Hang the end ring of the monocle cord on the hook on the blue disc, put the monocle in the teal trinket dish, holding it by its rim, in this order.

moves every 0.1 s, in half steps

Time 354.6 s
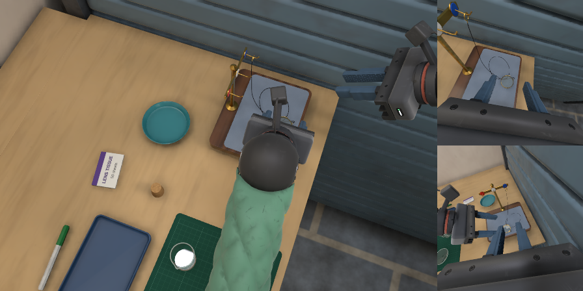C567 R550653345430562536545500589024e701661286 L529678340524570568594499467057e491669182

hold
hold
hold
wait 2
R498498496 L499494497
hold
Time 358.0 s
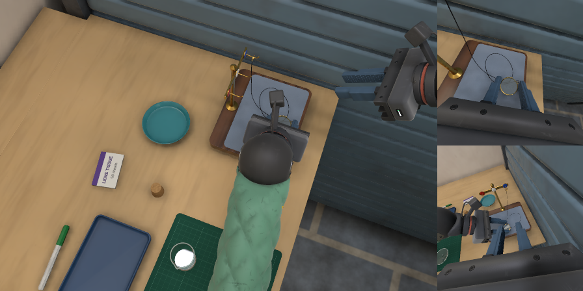C567 R550653344430562536545500589024e701661286 L530690346525569568594500465037e494670185

L460470489
L440476487503500499500
L420486486
L405492486503500499500
L402496492e464478490
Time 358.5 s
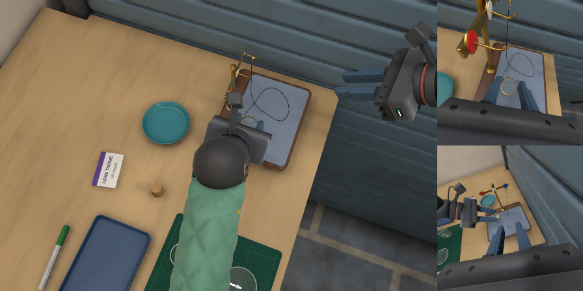C567 R550653344430562536545500589024e701661286 L510686343525568569594501465037e484665180

R499498497 L402498496501500498500
L403500502501500498500
L402500503503500499500
L409504507
L418510511
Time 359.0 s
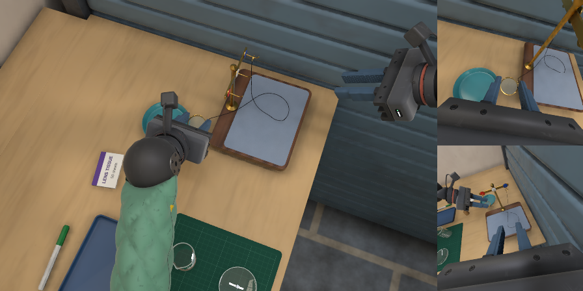C567 R550653344430562536545500589024e701661285 L486687344526567570594500465037e475659179

L422512516
L430514518
L446510516
L463506510502498501500
L482502503
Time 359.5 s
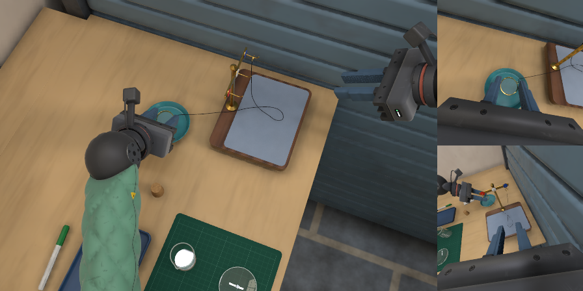C567 R550653344430562536545500589024e701661285 L468691349526566570594500465037e471654184

hold
L501496498
hold
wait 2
L503506499
L504516500
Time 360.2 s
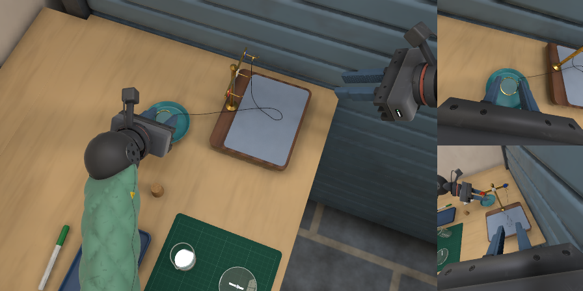C567 R550653344430562536545500589024e701661285 L468692349526566570594500465037e472654184

L503518499
L501514498
L501514498
L501512498500500500512
L501506498
